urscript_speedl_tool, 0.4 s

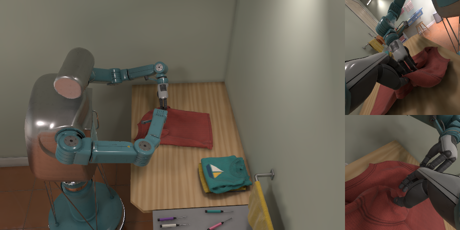R -53 1414 1330, 0 100 4, 5 -4 100, 28, tips 15 25 125, 21 68 125, 4 68 125. L -37 1357 1413, 0 98 -22, -22 21 95, 0, tips 15 -40 123, 21 -55 125, 4 -56 123. Base. Camera 2220, 1 71 71, 100 -2 0

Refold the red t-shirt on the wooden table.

speedl(in_tool([-0.003, -0.011, -0.075, 0.00, 0.00, 0.03]), a=5) # right
rq_move(169) # right
set_thumb([0.000, -0.006, 0.000]) # right
set_index([0.000, 0.004, 0.000]) # right
set_middle([0.000, 0.006, 0.000]) # right
speedl(in_tool([0.000, 0.000, 0.000, 0.00, 0.00, 0.00]), a=5) # left
rq_move(255) # left
set_thumb([0.000, 0.000, 0.000]) # left
set_index([0.000, 0.000, 0.000]) # left
set_middle([0.000, 0.000, 0.000]) # left
set_base([0.000, 0.000, 0.000])
